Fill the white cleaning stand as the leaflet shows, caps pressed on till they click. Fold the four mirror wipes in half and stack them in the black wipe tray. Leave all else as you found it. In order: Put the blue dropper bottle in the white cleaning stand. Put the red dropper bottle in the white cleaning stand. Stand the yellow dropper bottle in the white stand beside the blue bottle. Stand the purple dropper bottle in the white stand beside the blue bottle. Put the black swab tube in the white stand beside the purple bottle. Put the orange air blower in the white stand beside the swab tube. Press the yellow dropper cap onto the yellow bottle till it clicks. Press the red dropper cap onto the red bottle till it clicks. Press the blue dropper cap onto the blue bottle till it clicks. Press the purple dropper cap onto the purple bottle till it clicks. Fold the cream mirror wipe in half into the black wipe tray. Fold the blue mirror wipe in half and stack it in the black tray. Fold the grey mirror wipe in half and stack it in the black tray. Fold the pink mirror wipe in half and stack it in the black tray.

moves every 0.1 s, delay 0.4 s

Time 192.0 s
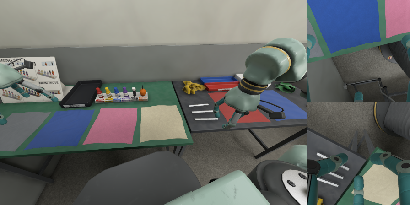C543 R572584314500600500400500493043t500471647i526515647m474515647e633551289 L381568321500600500595500532142t500582647i571459647m429459647e371519252 E482543

R499499500t500499500m499500500 L506499500500498500500t500498500i498501500m502501500
R497499501t500497500i502501500m498501500 L512499502500496501500t500490500i491505500m509505500
R496499504500500499500 L522500505501494501500t500488500i490506500m510506500
R494500506500500498500 L528500507501492502500t500490500i490506500m510506500
R493501508 L534502508501490502500t500493500i491505500m509505500
R491501509500500498500 L537503509501489502500t500494500i490506500m510506500
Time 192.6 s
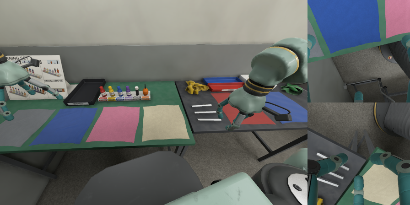C543 R575584312500600500400500496044t500470647i526515647m474515647e634551286 L385568325500600500595500530142t500580647i570460647m430460647e372518256 E483543

R491502509501500498500 L539504509501488502500t500495500i490506500m510506500
R491502509501499498500 L540504509501488501500t500494500i490505500m510505500
R491503509501499498500 L539506508501487501500t500493500i490506500m510506500
R491504510500500498500 L539507508501488502500t500492500i490506500m510506500
